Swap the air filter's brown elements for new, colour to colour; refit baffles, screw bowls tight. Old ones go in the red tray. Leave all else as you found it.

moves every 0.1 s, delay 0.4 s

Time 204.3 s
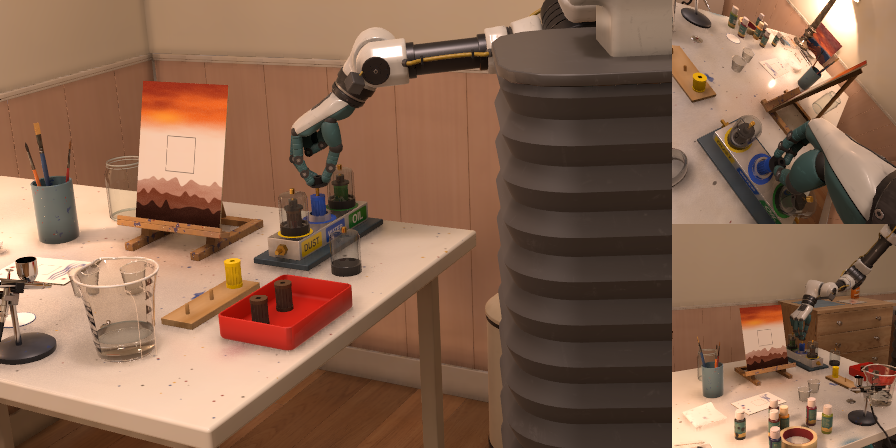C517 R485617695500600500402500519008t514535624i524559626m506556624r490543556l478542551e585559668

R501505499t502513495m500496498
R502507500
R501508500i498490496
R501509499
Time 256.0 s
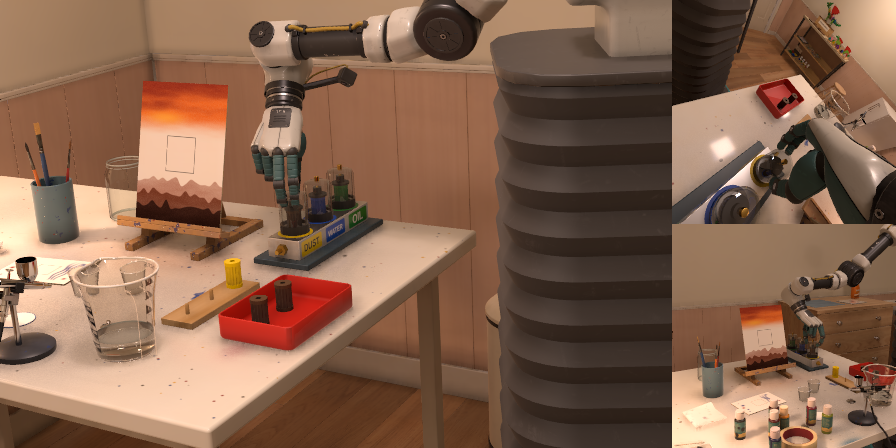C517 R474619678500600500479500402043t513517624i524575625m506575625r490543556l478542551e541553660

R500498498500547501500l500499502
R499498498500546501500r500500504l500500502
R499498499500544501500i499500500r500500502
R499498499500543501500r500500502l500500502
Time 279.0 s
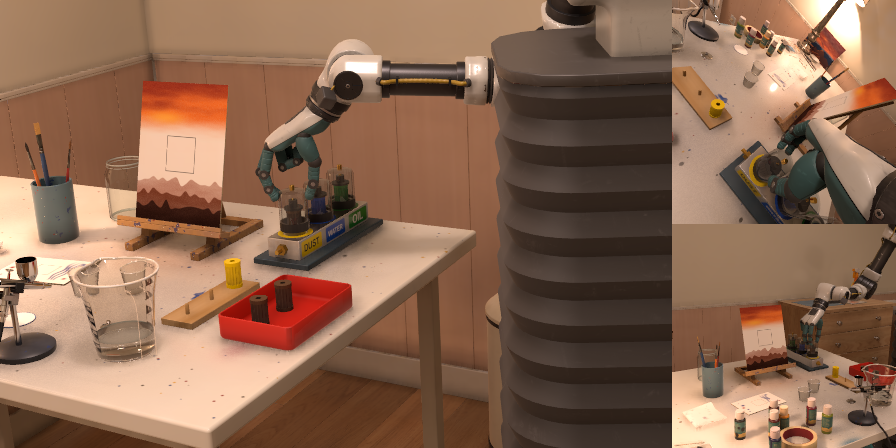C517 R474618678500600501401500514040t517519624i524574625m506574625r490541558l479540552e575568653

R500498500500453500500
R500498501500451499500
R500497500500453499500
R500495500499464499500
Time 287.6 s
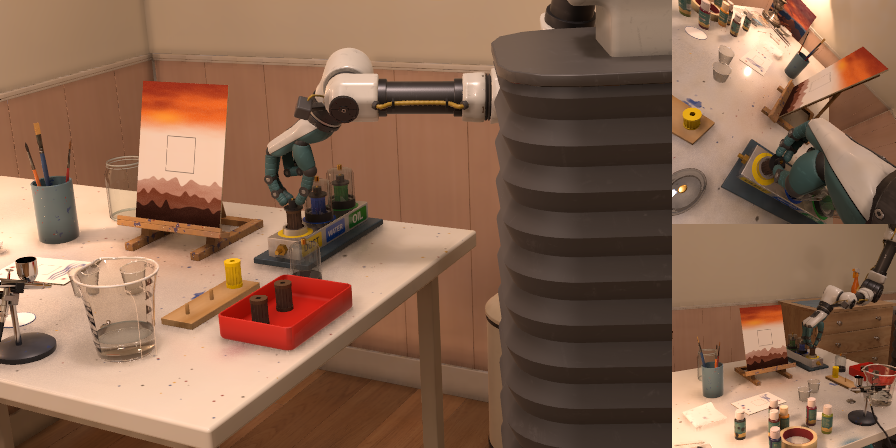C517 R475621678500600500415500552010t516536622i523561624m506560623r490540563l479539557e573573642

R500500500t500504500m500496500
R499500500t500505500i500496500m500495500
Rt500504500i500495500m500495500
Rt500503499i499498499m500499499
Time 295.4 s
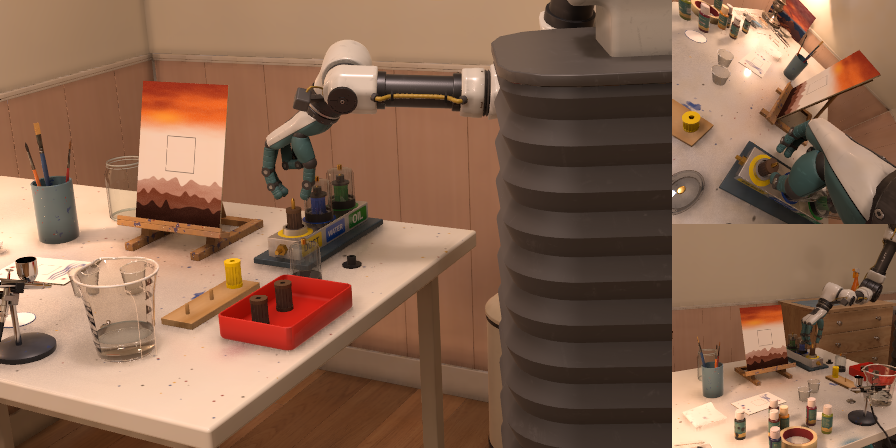C517 R474621678500600500414500552030t515525625i524569626m506569625r490541566l478539559e572572643

hold
hold
hold
hold
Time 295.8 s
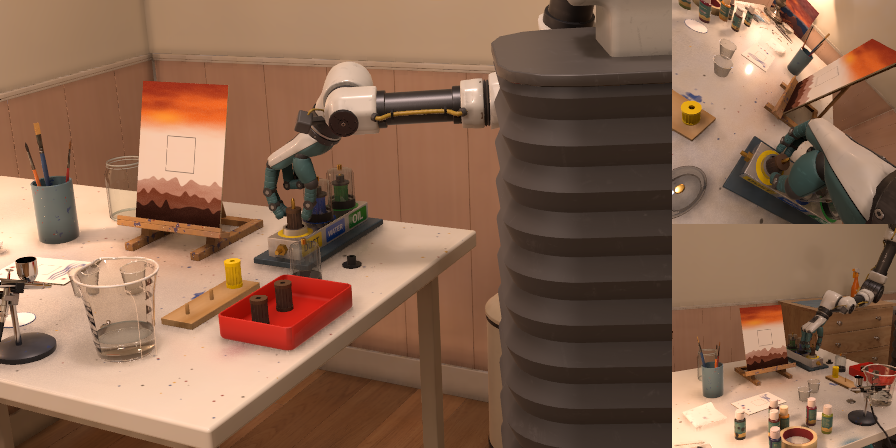C517 R474627678500600500414500552030t515525625i524569626m506569625r490541566l478539559e572573641

Rt500506500i500494500m500495500
hold
Rt500506500i500494500m500495500
Rt500501500i500494500m500495500
Ri500498500m500495500
Rt500504499i500497499m500499500
Rt501515496i499493498m499496498r500500499l501500499
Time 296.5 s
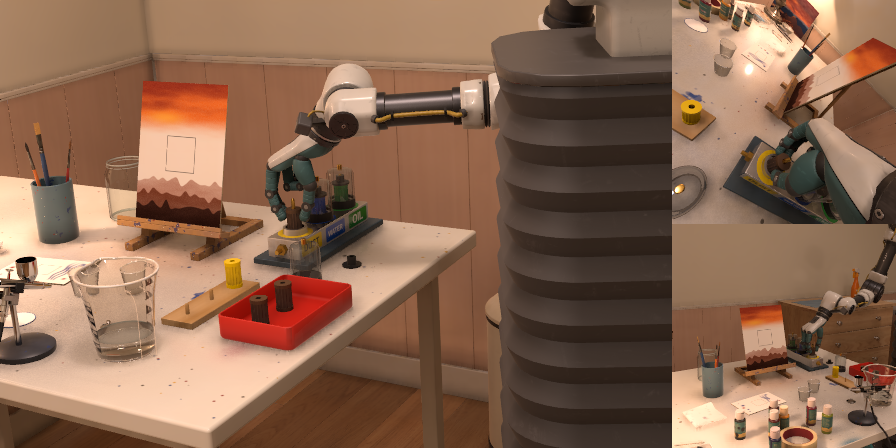C517 R474627678500600500414500552021t515528625i524564626m506565625r490541566l478539559e572573641

R501499499t502525491i498489496m499491495r500500497l501500497
Rt503531488i497485495m499488494
Ri497485494r500500497l501500497
Rm500488494r500500497l501500498
Rl500500498
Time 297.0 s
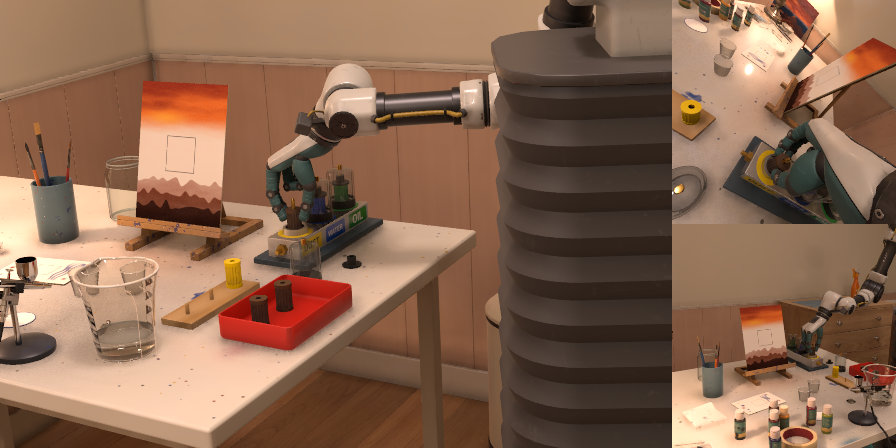C517 R474627678500600500414500552017t515530625i524562626m506562625r490541565l479539559e572573641

Rr500500497l500500498
hold
Rm499488495r500501497l500501498
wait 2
R500495500r499501498l500501499
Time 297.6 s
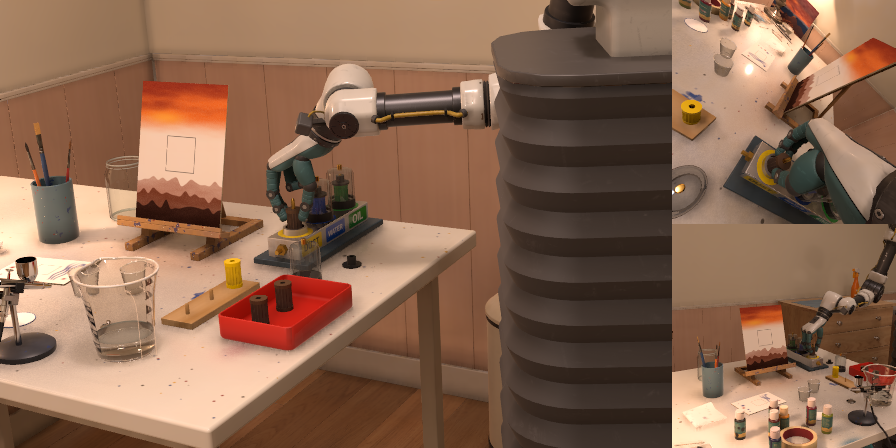C517 R474627678500600500414500552016t515531624i524562626m506562625r490540560l479539554e572573641

R500491500
R500482500
R500472499i498484494r500501499l500501499
R500465499
R500460499
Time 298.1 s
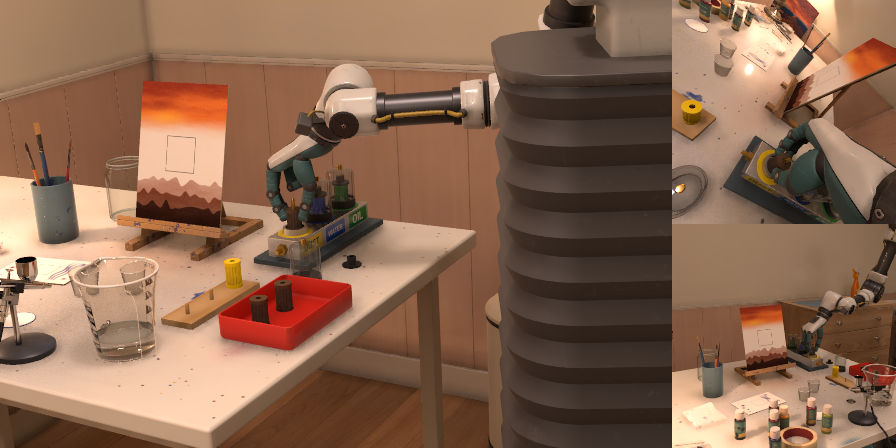C517 R474627678500600500414500552016t515531624i524562626m506562625r490541557l479540552e572573641

R500462499500497500500
R500468497500493500500
R501477491500488500500
R503491485500484499500
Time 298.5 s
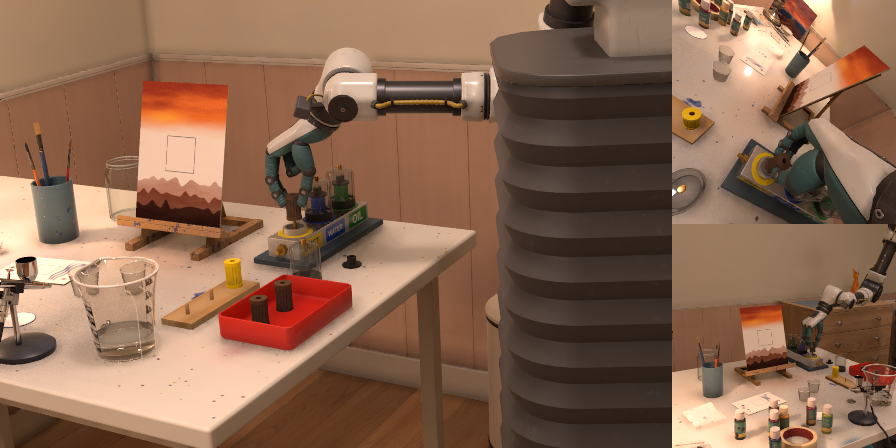C517 R474619678500600500414500552016t515531624i525562626m506562625r490542556l478542551e573572643

R504496477500482500500
R505496469500481500500t502521493i497489496m500490495r500501500
R505497465500481500500t502520493
R505499463500481500500
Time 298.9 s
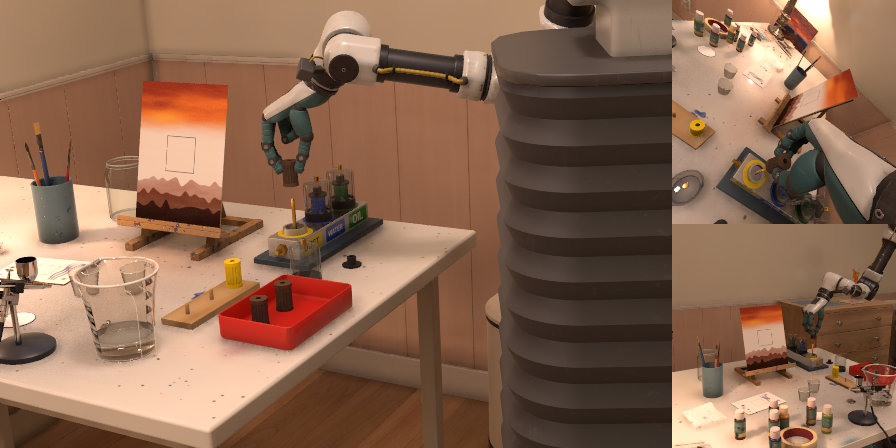C517 R474606676500600500408500540015t515532624i525561625m506563625r490542556l478542551e574570649

R505501463499481500500m500490496
R505503464499481499500
R505505464500481499500
R505506464500481500500t503520493
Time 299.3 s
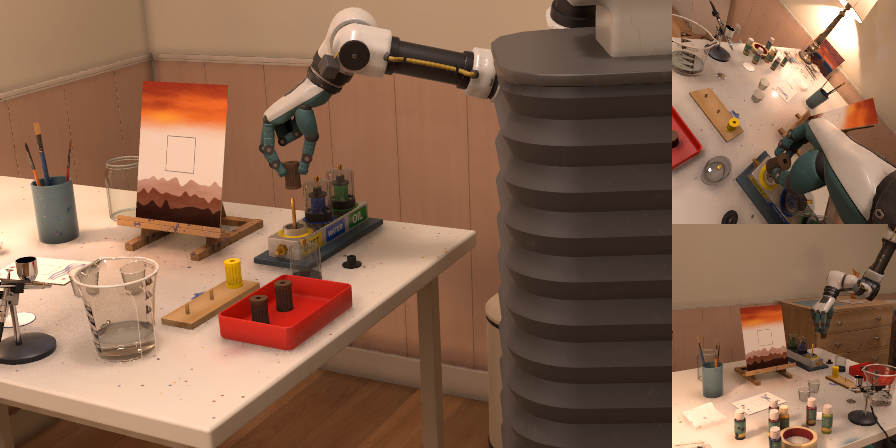C517 R476605663500600501401500513016t514531624i524561625m506563625r490543556l478542551e577572644

R505507465499481500500
R505508465499481500500
R505510466500481500500
R505512466500481500500
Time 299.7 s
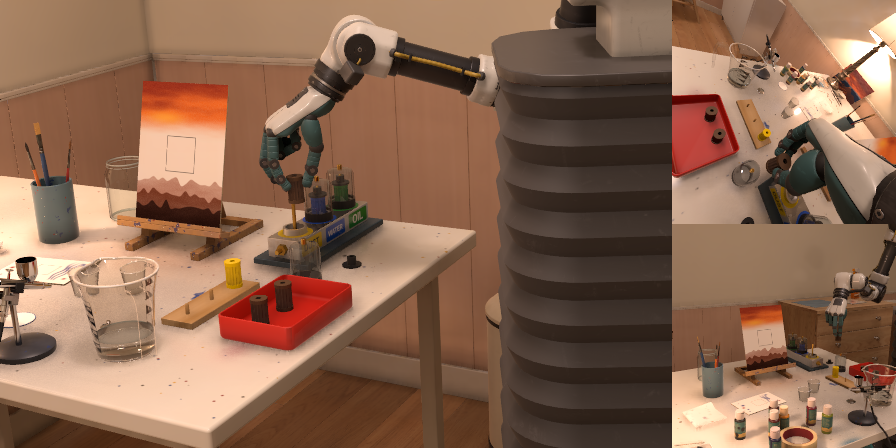C517 R477607650500600501401500488016t514531624i524561625m506563625r490543556l478542551e577574638

R504514467500481500500
R504516469500481500500
R504518474500481500500
R503520480500482500500
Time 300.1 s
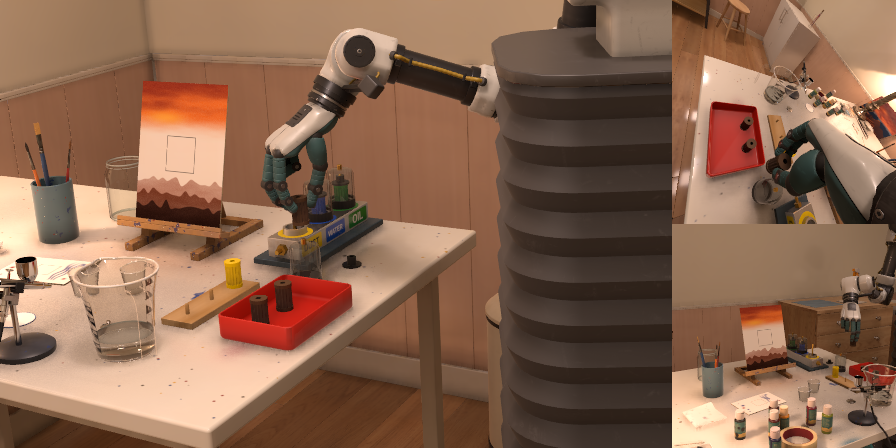C517 R479612633500600500409500458016t514531624i524561625m506563625r490543556l478542551e575577626

R501521489500485500500
R501520495499489500500
R500512499500494500500
hold
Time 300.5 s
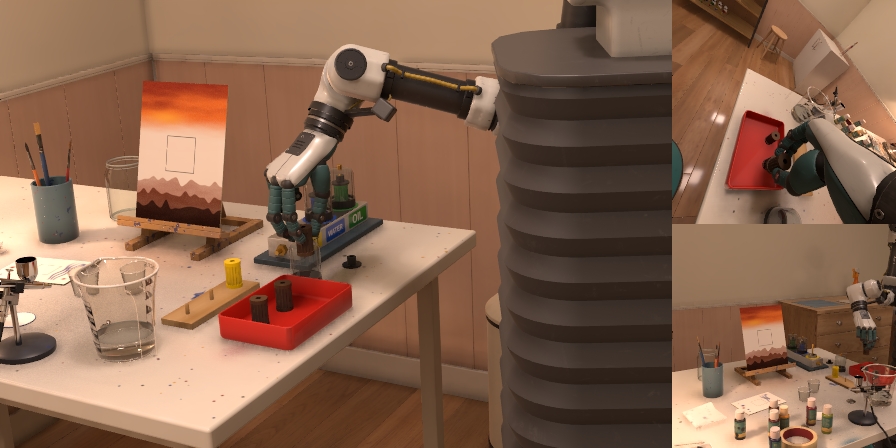C517 R480618622500600500423500437016t514531624i524561625m506563625r490543556l478542551e573577620

R500499499500500500500
Rt504520493
R501500499
R501508499
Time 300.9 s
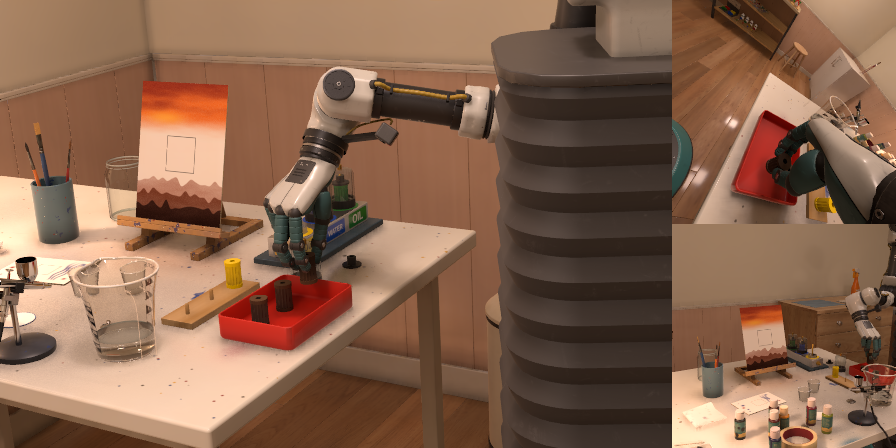C517 R480626619500600500434500425016t514531624i524561625m506563625r490543556l478542551e570577620

R501517499
R500520499
R500518499
R500513499
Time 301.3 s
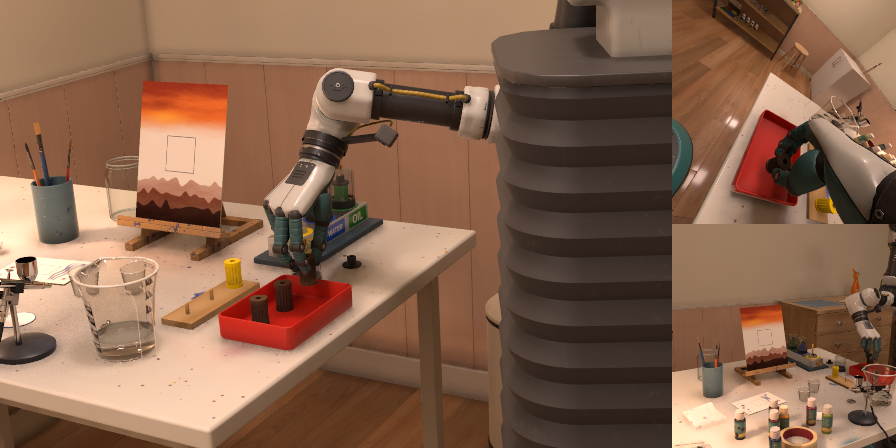C517 R480627619500600500434500424016t515531624i524561625m506563625r490543556l478542551e570577620

R500508499
R500504499
hold
hold
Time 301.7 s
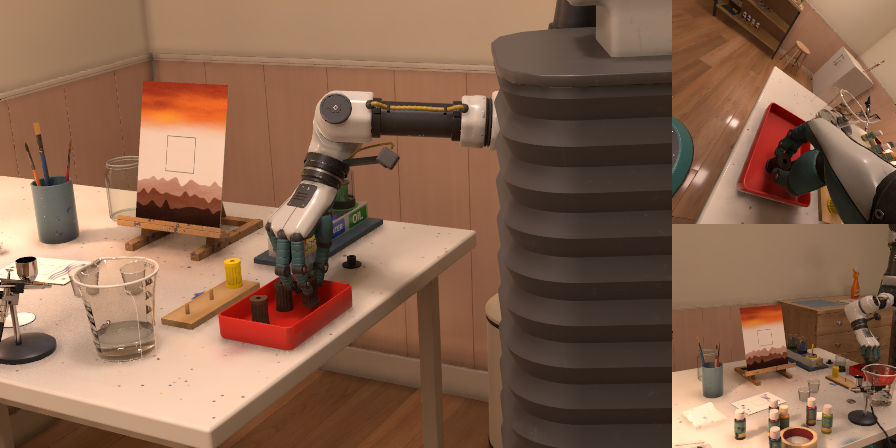C517 R480635619500600500434500424016t515531624i524561625m506563625r490543556l478542551e570577620

R500499499500501500500t503517495i498491497m500492497
Rt501506499i499497499m500497499
Rt500499500i500501500m500501500
R500497499500499500500t500497500i500503500m500503500
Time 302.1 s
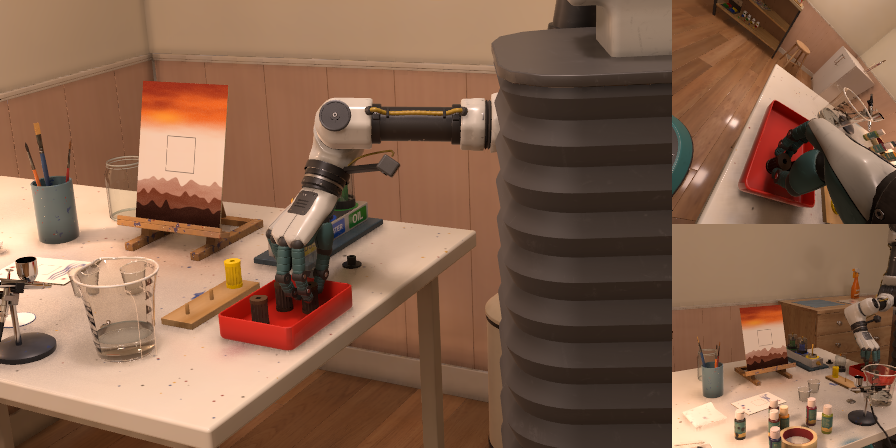C517 R480637619500600500434500425016t515531624i524561625m506562625r490543556l478542551e569577620

R500489499t500496500i500505500m500505500
R500480500500500500500t500495500i500507500m500507500r500498503l500498504
R498476501500505500500m500504500r500499503l500499503
R494476504500510500500t500498500i500502500r500498506l501498506
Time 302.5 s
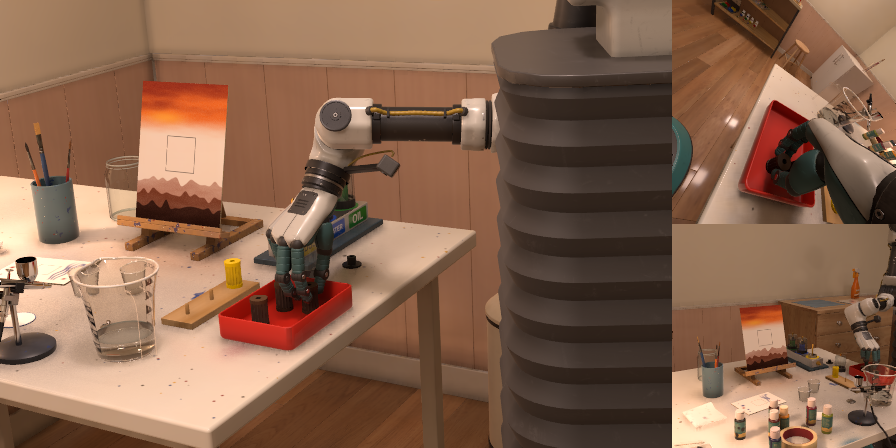C517 R480637619500600500434500425019t515529625i524563626m506564625r490543556l478542551e569577620

R484480512500514500500r500499504l501500503
R474485521500516500500i499500500l500500503
R466491527500517499500r500500502l500500502
R462496530501518500500t500501500r500500502
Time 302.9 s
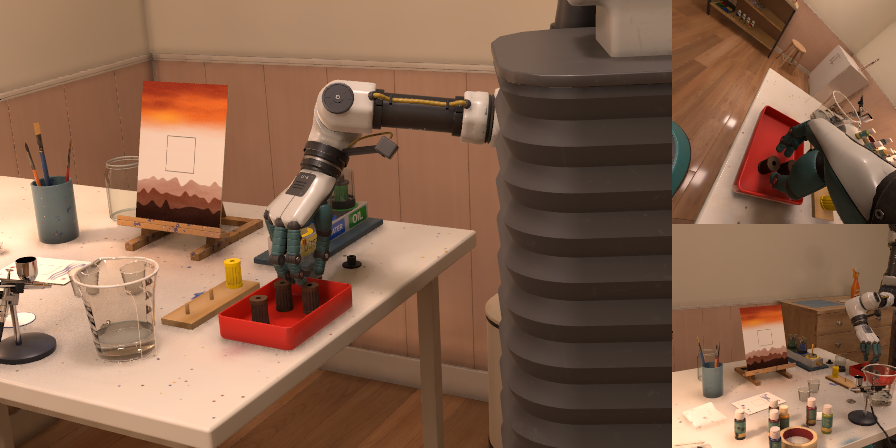C517 R480629620500600500431500428031t515524625i524570626m507570625r490542559l478540554e570577620

R461499531501518500500r500500502
R463501529500518500500r500500502l501500501
R467501526500518501500
R474500521501516501500
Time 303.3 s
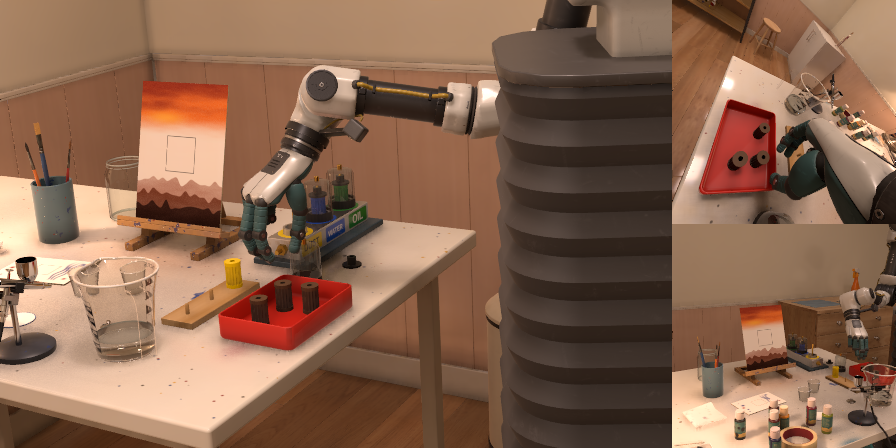C517 R468624630501600499416500446031t515524625i523569625m507570625r490541563l478540558e565576624

R486499511501510501500r500499501l500499501
hold
R501499498
hold
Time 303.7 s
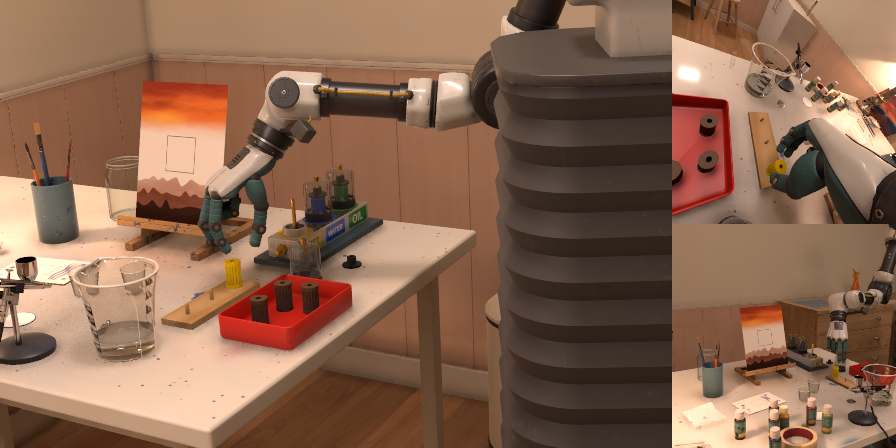C517 R453625644501600499404500473030t515525625i523569625m507570625r490541565l479540559e551571629

R501500499
R501506500
R501513500
R501516499
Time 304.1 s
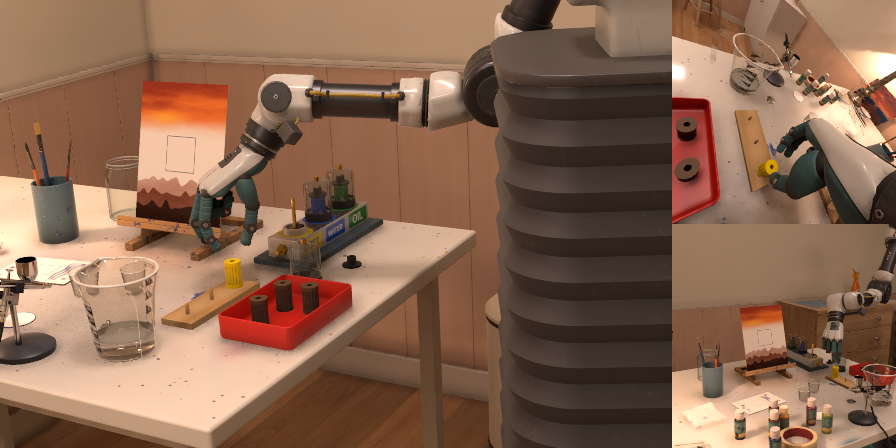C517 R451625645500600500403500476030t515525625i523569625m507570625r490540566l479539560e550571629

R500516499
R500514499
R501510499
R501505499
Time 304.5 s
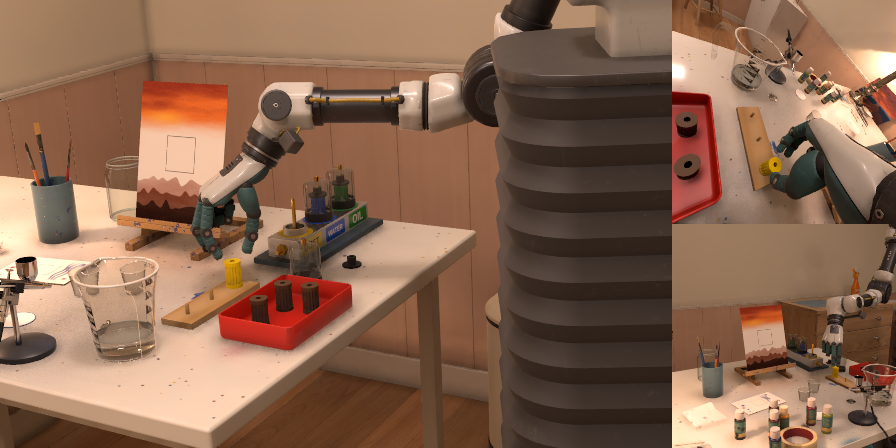C517 R452631645500600500403500476030t515525625i523569625m507570625r490540566l479539560e549571629

hold
R501498499
hold
Rt500506500i500495500m500495500
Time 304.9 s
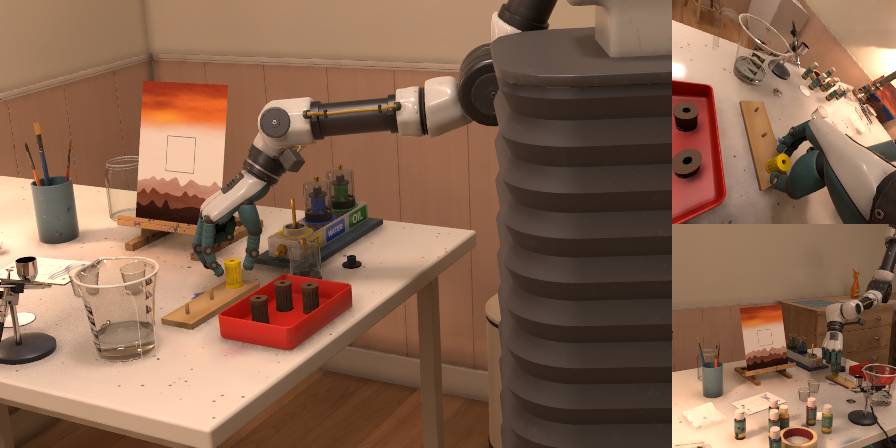C517 R451636645500600500403500476030t515525625i523569625m507570625r490540566l479539560e548570628

hold
Rt500506500i500494500m500495500
Rt500505500i500494500m500495500
Rt500501500i500494500m499500500
Rt500506498i500498499m500498499
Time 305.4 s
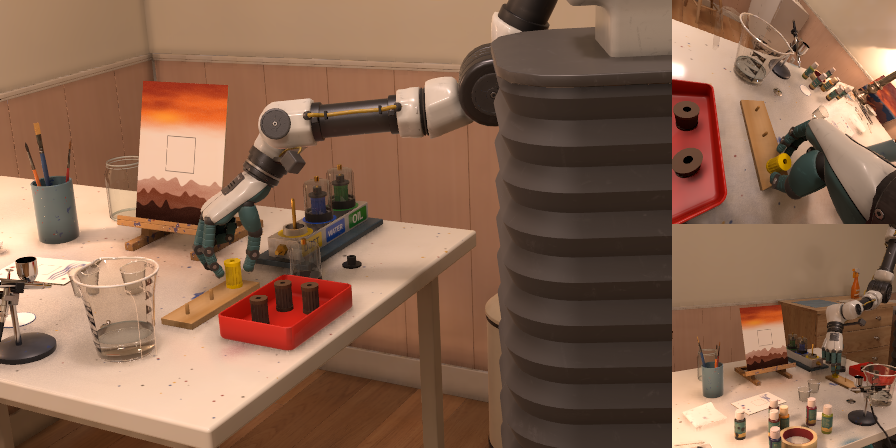C517 R452636645500600500403500476025t515527625i523567626m507567625r490540566l479539560e548570628

Rt501515496i499496498m500495498r500500498l501501498
Rt501516495i499496498m500493498r500500497
Ri499494498m499493497r500500497l501500497
Ri499493498m499491497r500500497l501500497
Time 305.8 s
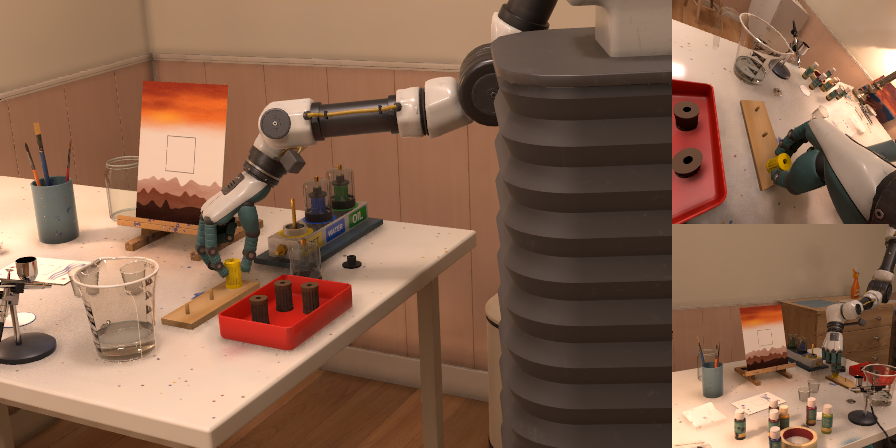C517 R451636645500600500403500476019t515529625i524562626m506564626r490540566l479539560e548570628

Rr500500497
Rr500500497l500500498
Rt501515496r500500497l500500498
hold
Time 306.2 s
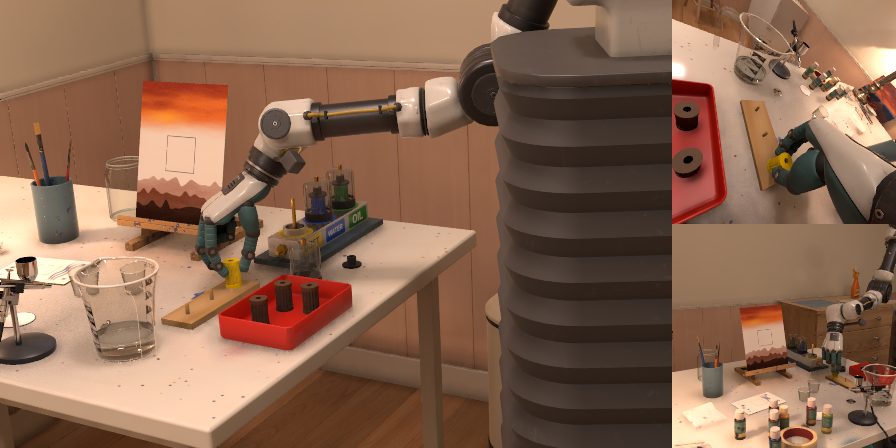C517 R452636645500600500403500476016t515533624i524562625m506565626r490540564l479539558e548570628

Rt501516495i499493498r500501497l500501498
Rl500501498
R501498500
Rt501517494m500491496r499501499l500501499
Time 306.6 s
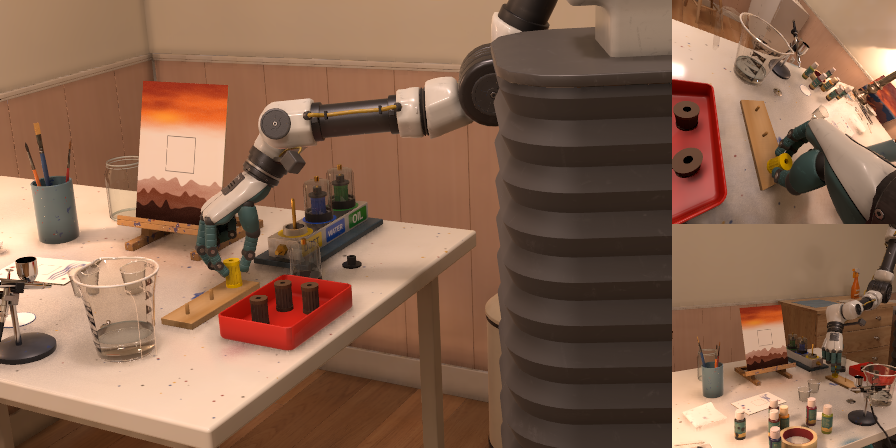C517 R452636645500600500403500476016t515532624i524562625m506564625r490540560l479539554e548570628

Ri499492497l500501499
Rm500490496r500501499
Rr500502499l500501499
R500492499t502518494
